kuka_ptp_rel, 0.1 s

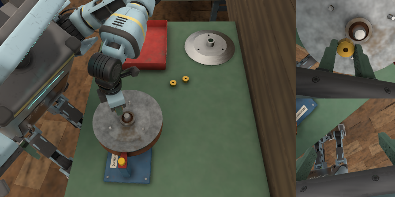R joints 20 136 45 115 -38 91 -131, 354 -247 355, 0 0 -100, 0 -100 0, 110. L joints 153 29 -102 120 -64 80 137, 382 83 194, 0 0 -100, 77 -64 0, 29. Torso joints 356. Base. Camera 712 -211 882, -31 45 -84, 87 49 -6

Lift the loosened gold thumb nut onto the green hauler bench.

R: PTP_REL {A1 0.07, A2 0.07, A3 0.07, A4 -0.13, A5 0.08, A6 0.11, A7 -0.01}
L: PTP_REL {A1 -0.26, A2 4.97, A3 0.01, A4 0.98, A5 -0.45, A6 1.93, A7 -7.67}
L: GRIP(0.0)
SET_torso({t1 -0.9})
